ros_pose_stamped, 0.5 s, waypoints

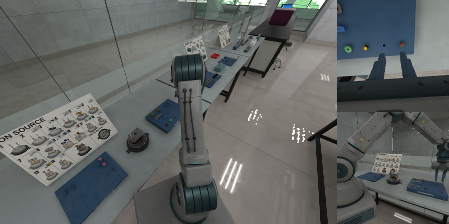R 585 -214 123, 0 0 -100, 50 -86 0, 28. Base. Camera -1 119 698, 65 -26 -71, -37 -93 0
pose: {position: {x: 0.5854, y: -0.2139, z: 0.1235}, orientation: {x: -0.966, y: -0.260, z: 0.000, w: 0.000}}
gripper: {position: 0.0276}
base: {forward: 0.0000, left: 0.0000, turn_left: 0.000}

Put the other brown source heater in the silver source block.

pose: {position: {x: 0.5939, y: -0.2358, z: 0.0945}, orientation: {x: -0.966, y: -0.260, z: -0.002, w: -0.002}}
base: {forward: 0.0001, left: 0.0000, turn_left: 0.000}
